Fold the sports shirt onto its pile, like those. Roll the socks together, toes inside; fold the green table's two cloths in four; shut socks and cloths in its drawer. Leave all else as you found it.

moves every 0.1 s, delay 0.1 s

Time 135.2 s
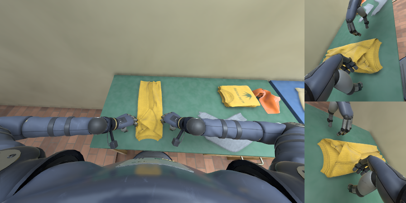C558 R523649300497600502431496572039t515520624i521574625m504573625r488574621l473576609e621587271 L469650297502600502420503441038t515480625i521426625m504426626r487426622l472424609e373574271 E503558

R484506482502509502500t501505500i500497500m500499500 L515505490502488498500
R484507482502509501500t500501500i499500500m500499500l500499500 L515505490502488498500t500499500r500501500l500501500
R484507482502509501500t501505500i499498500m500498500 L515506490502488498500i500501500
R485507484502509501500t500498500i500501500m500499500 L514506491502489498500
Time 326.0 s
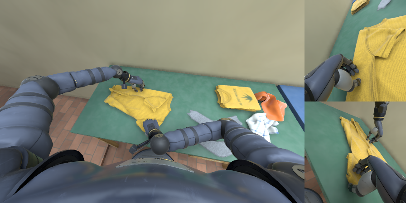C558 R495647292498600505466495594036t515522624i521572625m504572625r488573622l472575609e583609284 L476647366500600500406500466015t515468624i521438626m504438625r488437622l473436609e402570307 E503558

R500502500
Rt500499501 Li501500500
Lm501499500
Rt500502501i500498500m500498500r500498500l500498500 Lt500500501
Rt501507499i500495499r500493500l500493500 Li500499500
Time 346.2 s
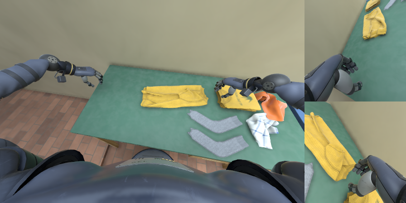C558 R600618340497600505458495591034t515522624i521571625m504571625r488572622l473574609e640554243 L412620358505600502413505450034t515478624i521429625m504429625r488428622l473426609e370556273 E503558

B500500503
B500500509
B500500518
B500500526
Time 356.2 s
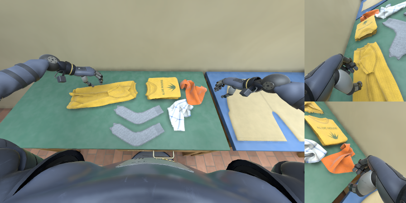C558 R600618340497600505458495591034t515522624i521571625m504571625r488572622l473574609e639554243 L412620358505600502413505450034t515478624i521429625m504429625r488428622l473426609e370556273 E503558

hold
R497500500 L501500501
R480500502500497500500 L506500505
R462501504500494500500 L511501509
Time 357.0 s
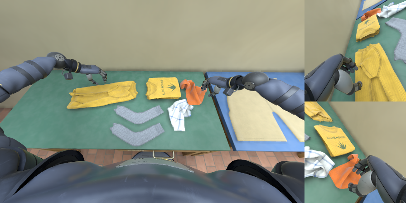C558 R579619342497600505449494586034t515522624i521571625m504571625r488572622l473574609e637561252 L418621363504600502413505450034t515478624i521429625m504429625r488428622l473426609e372557278 E503558

R452500505500493501500 L514500512499499501500
R452500505501493500500 L514501512
R452501505501493500500e484514531 L514501511
R452501504500494500500 L513501511
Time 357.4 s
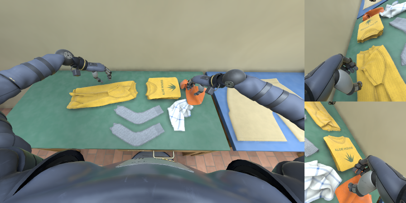C558 R558619344496600505441493580034t515522624i521571625m504571625r488572622l473574609e632568264 L424621368503600501414503450034t515478624i521429625m504429625r488428622l473426609e376558284 E503558

R452500505500494500500 L513500511500500501500
R452501505500493501500 L514500512
R453501505501493501500 L514501512
R453501505501493500500 L514501511
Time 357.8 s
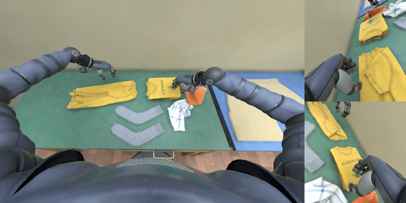C558 R538619346495600505433493574034t515522624i521571625m504571625r488572622l473574609e623575278 L430622373502600501414502450034t515478624i521429625m504429625r488428622l473426609e380559290 E503558

R452501504501494500500 L514501511500499501500
R451501504500494501500 L514500511
R452500505500493501500e467506528 L514501511e512498513
R453500505501493500500e466503526 L514501512
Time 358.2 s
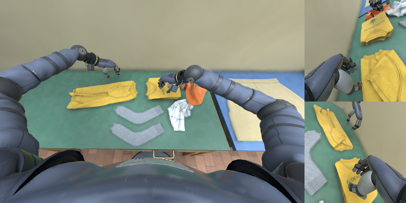C558 R517620348494600504427493567034t515522624i521571625m504571625r488572622l473574609e610580290 L436622378501600501414501449034t515478624i521429625m504429625r488428622l473426609e384560295 E503558

R453501505501493500500e464504524 L514501512500500501500
R452501505501494501500e462504522 L514501511
R452501505501494501500 L514500511
R454501504501494501500 L514501511
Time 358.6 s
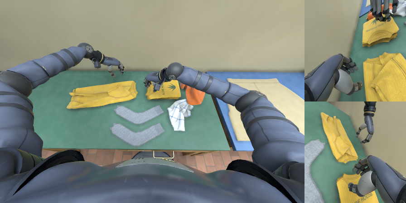C558 R496620350493600505420492560034t515522624i521571625m504571625r488572622l473574609e594582301 L442623383501600500414501449034t515478624i521429625m504429625r488428622l473426609e390559301 E503558

R465508503501495500500 L514507508500500501500
R477514502 L514513504
R483518501500499501500 L515515502
R483518501500499501500 L516515502499501500500
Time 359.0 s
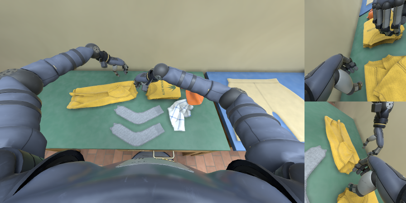C558 R483624352493600505417492555034t515522624i521571625m504571625r488572622l473574609e581584306 L448626386500600500414500449034t515478624i521429625m504429625r488428622l473426609e395561305 E503558

R483518501501498501500 L515516502
R483518501 L515516503500501501500
R483518502 L515516503500501501500
R483517502500499501500 L516515502
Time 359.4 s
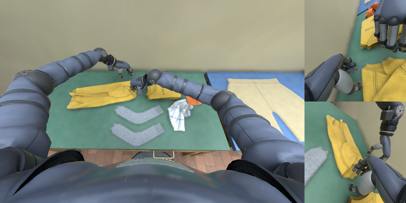C558 R475632352492600505416490553034t515522624i521571625m504571625r488572622l473574609e574588306 L455633387499600499413499450034t515478624i521429625m504429625r488428622l473426609e401565308 E503558

R483518501500498501500 L515515502500501500500
R484517501 L514515502
R490510500501499500500 L509509502
R497503500
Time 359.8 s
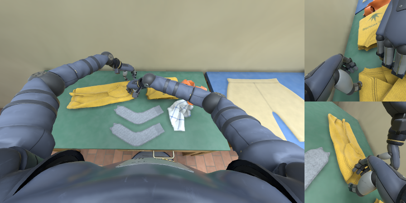C558 R468640353491599505415490552034t515522624i521571625m504571625r488572622l473574609e567591305 L461640388499600499413498451034t515478624i521429625m504429625r488428622l473426609e407569311 E503558

hold
hold
hold
hold
R500506500 L500506499
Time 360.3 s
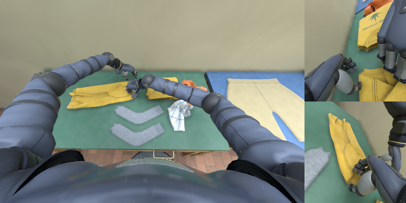C558 R468640353491599505415490551034t515522624i521571625m504571625r488572622l473574609e566591305 L461640389499600499413498451034t515478624i521429625m504429625r488428622l473426609e407569311 E503558

R500512500 L500512498
R499515500 L500515498e504505501
R499514501 L500513499
R500510501 L500509499
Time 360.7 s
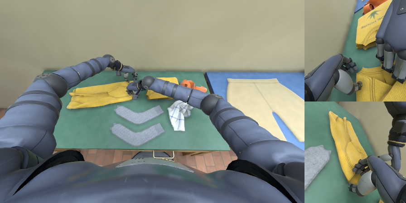C558 R468644353491599505415490551034t515522624i521571625m504571625r488572622l473574609e565593304 L461644388499600499413498451034t515478624i521429625m504429625r488428622l473426609e408571311 E503558

R500505500 L501506499
R500502499
R500502499 L500503499
R501502500
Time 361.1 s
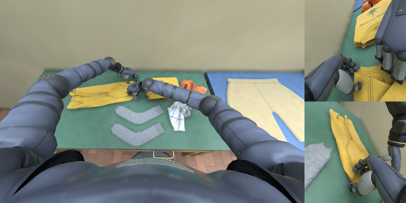C558 R468647353491599505415490551034t515522624i521571625m504571625r488572622l473574609e564594303 L461647388499600499413499451034t515478624i521429625m504429625r488428622l473426609e409572311 E503558

L500501500t500501501
Rt500501500i500498500m500498500r500498500l500498500 Lr500503500l500503500
Rt500504500m500499500r500495500l500495500 Lt501493499i500504499m500502499r500506500l500506500
Rt501511498i500494499m500498500 Lt502484496i500509498m501505499r500506500l500506500
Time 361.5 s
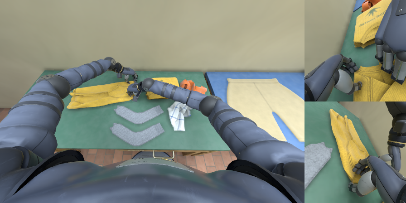C558 R468647353491599505415490551033t515523624i521571625m504571625r488571622l472573609e564594304 L461647388499600499413498451034t514478625i521429625m504429625r488429622l472427609e409572311 E503558

Rt502519495i500491498m500496499r500496500l500496500 Lt502480495i500511498m501506499l500504500
Rt502519495i500490498m500495499r500497500l500497500 Lt502484495m500505499r500503500l500503500
Rt501513496i499492498m500495499r500497500l500497500 Lt501489497i500506499m500505499r500503500l500503500
Ri499494499m500496500r500497500l500497500 Li500505499m500504499r500504500l500504500
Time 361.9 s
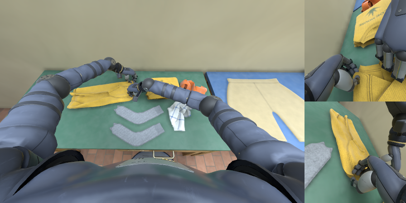C558 R468647353491599505415490551008t517541620i521562624m504566624r488566622l472568610e564594303 L461647388499600499413498451007t517459620i521439623m504435624r488435622l472433609e409572311 E503558

R500500500t500504499i500495499m500496499r500496500l500496500 Lm500504500r500504500l500504500
Ri500495499 Lt500496499i500504499m500503500r500504500l500504500
Rt500505499i500495499m500496500r500497500l500497500 Lt500495499i499504499m500503500
Ri500495499m500497500r500498500l500498500 Li499505499m500503500r500502500l500502500
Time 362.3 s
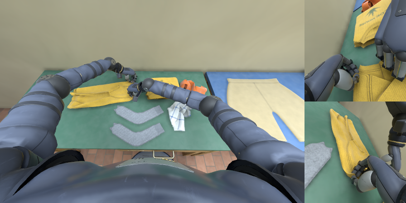C558 R468647353491599505415490551002t516544619i521559623m504562623r488562622l472564610e564594303 L461647388499600499413498451001t517456620i521442623m504439624r488439622l472438609e409572311 E503558

Rt500506499i500494499m500497500r500498500l500498500 Lt500494498i499506499m500504499r500502500l500502500
Rt501507498i500493498m500497499r500497500l500497500 Lt500493497i500507498r500503500l500502500
Ri500492498 Lt500492497i500507498m500504499l500503500
Rt501508497m500497499r500497500l500497500 Li500508498r500502500
Ri499491498m500497500
Ri499491497r500498500 Lt500491497m500504499r500502500l500501500
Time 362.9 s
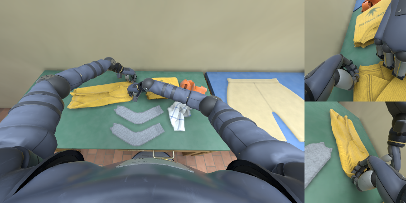C558 R468647353491599505415490551000t517545620i521559624m504559623r488558622l472559610e564594303 L461647388499600499413498451000t517456620i520442624m504442624r488443622l472442609e409572311 E503558

Rt500509497m500497500l500499500 Li500509497l500501500
Ri500490497m500497499r500498500l500499500 Lt500490496
Rt501510496l500498500 Lt500489496m500504499r500501500l500502500
Rt501510496m501496499 Lr500501500
Rt501511496i499489497r500499500 Li499510497
Rr500499500 Lt500489495m501505498r500502500l501501500
Ri499488496l500499500 Li499511496
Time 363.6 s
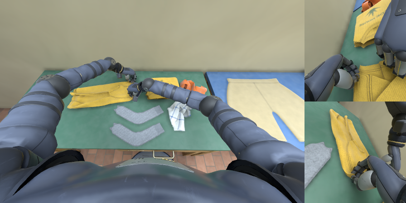C558 R468647353491599505415489551000t517544621i521559625m505555623r488555622l472556610e564594303 L461647388499600499413498451000t517456621i521442625m504443625r488446622l472444609e409572311 E503558

R501497499t501512495m500497500r500498500l500498500 L501497501t501488495i500511496
R502492499t501513495 L502491502l500501500
R502487499 L503486502
R502484498i499487495m500498499r500499500l501499500e506492505 L503484502m500505498
